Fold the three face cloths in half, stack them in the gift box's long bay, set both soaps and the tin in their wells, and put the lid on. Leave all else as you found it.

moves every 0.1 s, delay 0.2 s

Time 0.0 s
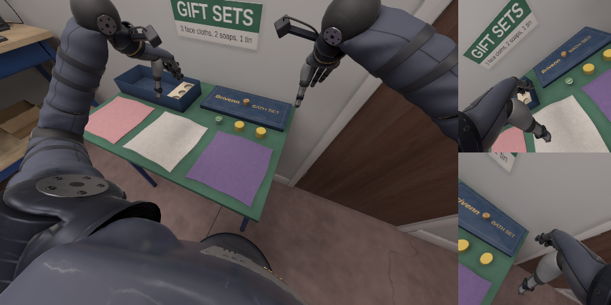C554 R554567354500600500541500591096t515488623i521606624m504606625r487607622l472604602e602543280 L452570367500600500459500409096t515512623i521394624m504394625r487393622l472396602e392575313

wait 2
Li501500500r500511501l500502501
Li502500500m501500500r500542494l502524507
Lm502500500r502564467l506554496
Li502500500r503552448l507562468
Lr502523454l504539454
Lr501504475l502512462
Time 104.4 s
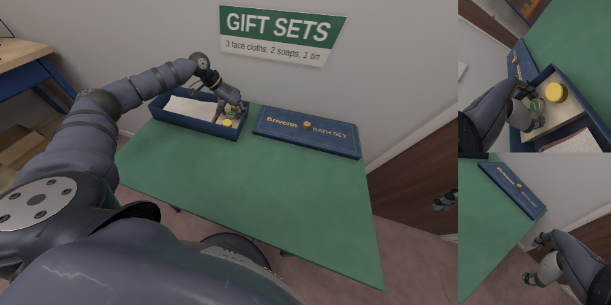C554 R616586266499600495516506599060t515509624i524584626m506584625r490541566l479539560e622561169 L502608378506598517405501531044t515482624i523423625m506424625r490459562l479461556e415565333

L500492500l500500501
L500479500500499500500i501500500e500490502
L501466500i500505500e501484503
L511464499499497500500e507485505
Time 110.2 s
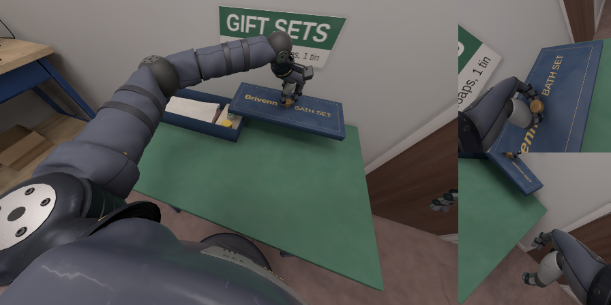C554 R616586266498600495516506599060t515509624i524584626m506584625r490541566l479539560e622561169 L556590374500600501414500449023t516474624i524436626m507437625r490457556l478458551e457550342

L453500508
L453499508
L453499509
L453498508
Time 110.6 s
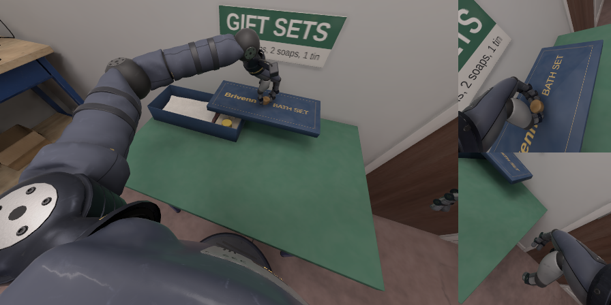C554 R616586266498600495516506599060t515509624i524584626m506584625r490541566l479539560e622561169 L533590378500600501414500449023t516474624i524436626m507437625r490457556l478458551e439551341

L453499508e464499489
L454499508e465498487
L454499508
L453499508
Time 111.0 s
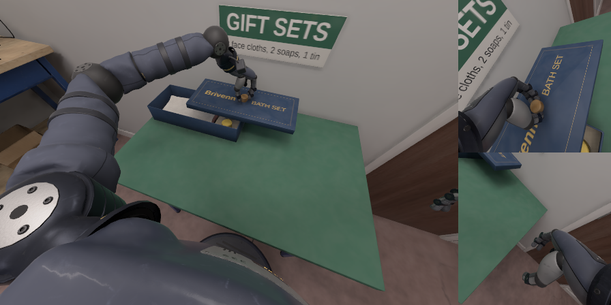C554 R616586266498600495516506599060t515509624i524584626m506584625r490541566l479539560e622560169 L513590382500600501414500449023t516474624i524436626m507437625r490457556l478458551e422552337

L453499508
L453498509
L454499508
L454499508500501500500m499505498
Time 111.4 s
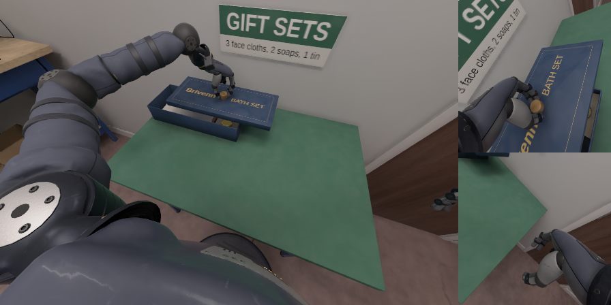C554 R616585266499600495516506599060t515509624i524584626m506584625r490541566l479539560e622561169 L492589386500600501414500449023t516474624i524436626m507437625r490457556l478458551e408552330

L456499508
L461499507e484495488
L471502505e489497490
L484505503
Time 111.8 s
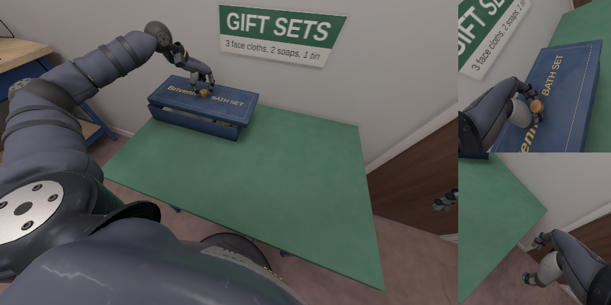C554 R616585266499600495516506599060t515509624i524584626m506584625r490541566l479539560e622561169 L473589389500600501413500450023t516474624i524436626m506437625r490457556l478458551e398553323

L493507501
hold
hold
L500499499
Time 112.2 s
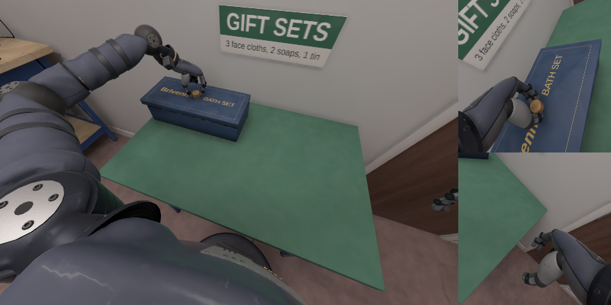C554 R616586266499600495516506599060t515509624i524584626m506584625r490541566l479539560e622561169 L466592390500600500413500450023t516474624i524436626m506437625r490457556l478458551e394553320

hold
L500500498502500499500
L501502494505502497500
L500504493506502496500
L500506497t500486496m500504499
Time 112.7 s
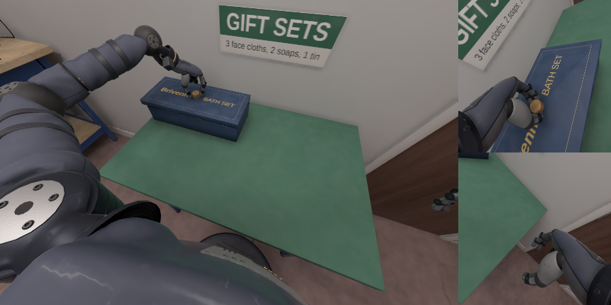C554 R616586266499600495516506599060t515509624i524584626m506584625r490541566l479539560e622561169 L466592390500600501413500450023t516474624i524436626m506437625r490457556l478458551e393553319

L500505501
L502503504
L502502504499500500500
L501502504498500501500
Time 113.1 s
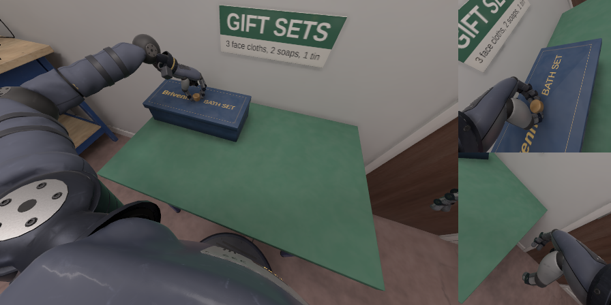C554 R616586266499600495516506599060t515509624i524584626m506584625r490541566l479539560e622561169 L467594389504600507412507452022t515473624i524436626m506436625r490457556l478458551e391554317

L501503503496500501500
L501504502495500502500
L501505501496500502500
L500506501497500501500
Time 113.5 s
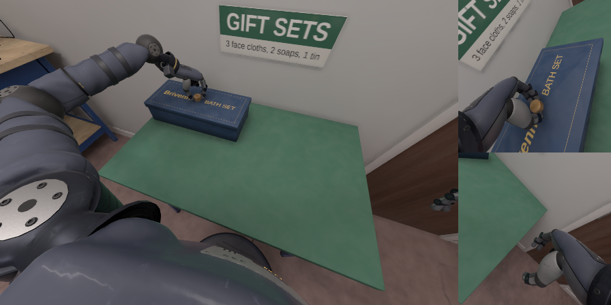C554 R616586266499600495516506599060t515509624i524584626m506584625r490541566l479539560e622561169 L467596391503600503412504452022t515473624i524436626m506436625r490457556l478458551e393555319

L500506500
L500505499
L500504499
hold
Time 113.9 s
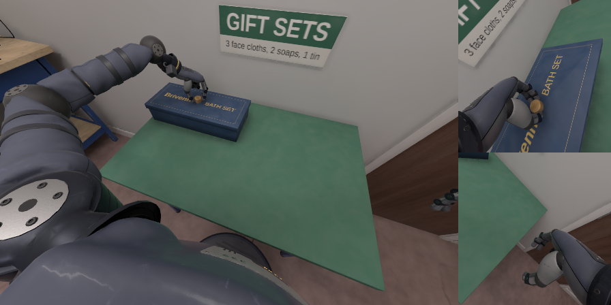C554 R616586266499600495516506599060t515509624i524584626m506584625r490541566l479539560e622561169 L467599391501600499413500452022t515473624i524436626m506436625r490457556l478458551e395555321

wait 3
Lt501493499i500505499m500503499
Lt500501500i500501500m500501500
Lt500502500i500498500m500498500
Lt500503500i499497500m500497500
Lt500503500i500496500m500496500
Lt500507500i500490500m500491500r500501502l500501501
Lt500514500i500484499m500484500r500503503l501503503
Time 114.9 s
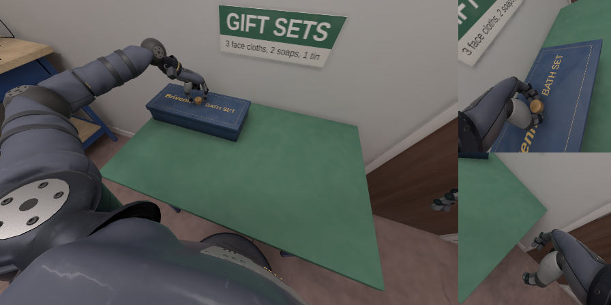C554 R616586266499600495516506599060t515509624i524584626m506584625r490541566l479539560e622561169 L467599391501600499412501452027t515476624i524434626m506434625r490457556l478458551e395555320

Li500485499m500485500r500502506l501502505
L500500500r500501504
Lm501496500l500500502
Lr500500502l500500502
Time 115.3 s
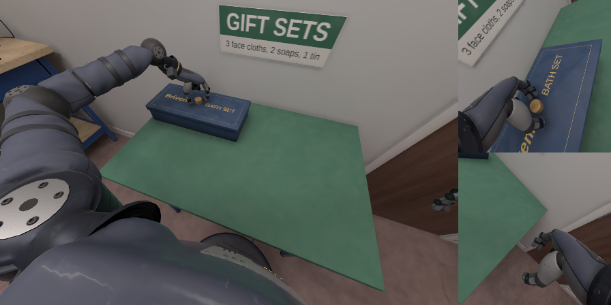C554 R616586266499600495516506599060t515509624i524584626m506584625r490541566l479539560e622561169 L467600391501600499412500452053t515487624i524419625m506420626r490460559l479461554e395555320

Lr500500502
Lr500500502
Lr500500502l500500502
L500496500r500500502
L500489500r500500502
L500481500l501500501
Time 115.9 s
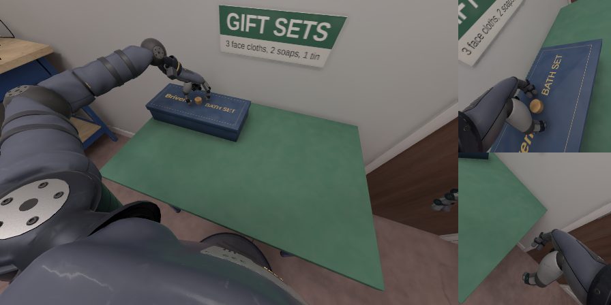C554 R616586266499600495516506599060t515509624i524584626m506584625r490541566l479539560e622561169 L467600391501600499412500452060t515491624i524416625m507416626r490460564l478461558e395556320

L500475500r500500501
L499471494
L495469485
L490473474
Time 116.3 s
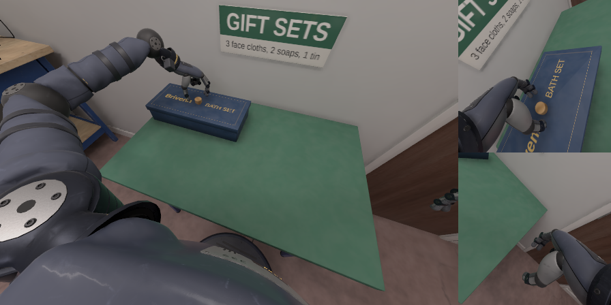C554 R616586266499600495516506599060t515509624i524584626m506584625r490541566l479539560e622561169 L467592391501600499412501452060t515491624i524415625m507416626r490460566l479461559e395554321

L486482463
L484489457
L484493456
L487494462
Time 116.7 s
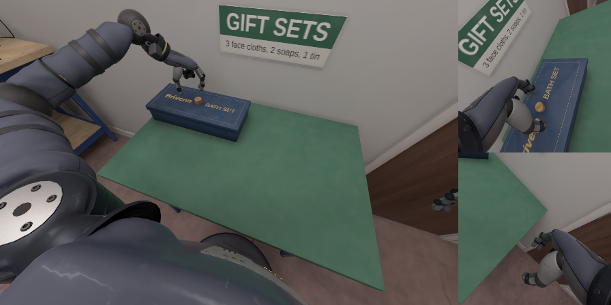C554 R616586266498600495516506599060t515509624i524584626m506584625r490541566l479539560e622561169 L464581380501600499413501452060t515491624i524415625m507416626r490460566l479461559e388551314

L490496472
L494498483
hold
hold
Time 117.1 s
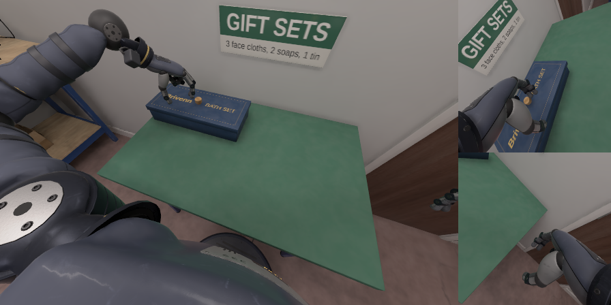C554 R616586266498600495516506599060t515509624i524584626m506584625r490541566l479539560e622561169 L458579364501600500413501451060t515491624i524415625m507416626r490460566l479461559e380550302

hold
hold
hold
hold
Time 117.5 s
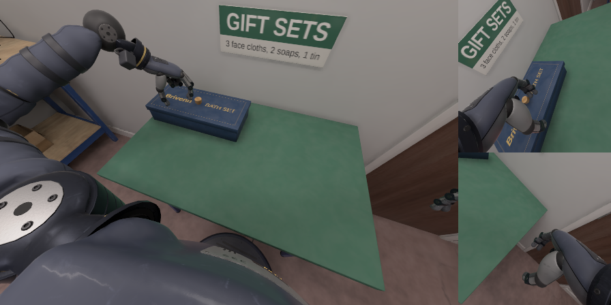C554 R616586266499600495516506599060t515509624i524584626m506584625r490541566l479539560e622561169 L457579362501600499412500452060t515491624i524415625m507416626r490460566l479461559e379550301

hold
hold
hold
hold
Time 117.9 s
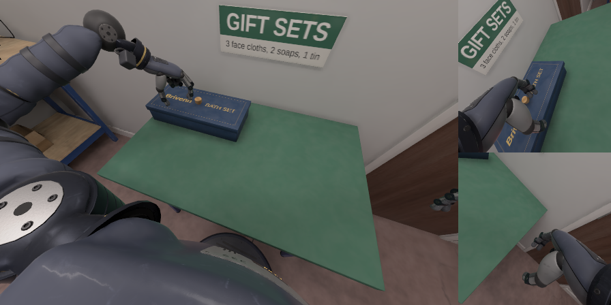C554 R616586266499600495516506599060t515509624i524584626m506584625r490541566l479539560e622561169 L457579362501600499412500452060t515491624i524415625m507416626r490460566l479461559e379550301

hold
hold
hold
hold
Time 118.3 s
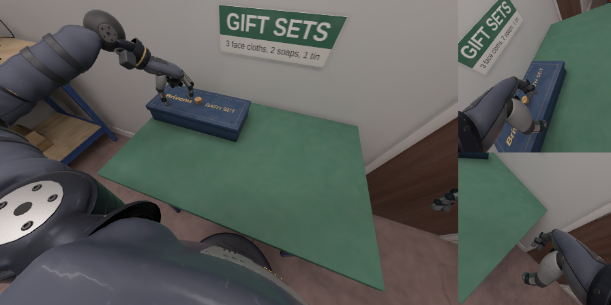C554 R616586266499600495516506599060t515509624i524584626m506584625r490541566l479539560e622561169 L457579362501600499412500452060t515491624i524415625m507416626r490460566l479461559e379550301

done
